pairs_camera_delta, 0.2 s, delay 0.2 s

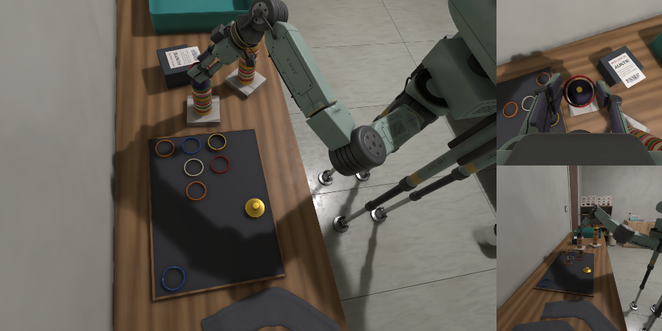R -133 -277 794, -72 23 65, 14 -87 47, 59. Base. Camera 841, 9 -41 -91

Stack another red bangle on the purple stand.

position x=-4 y=+17 z=+37 grip=-3
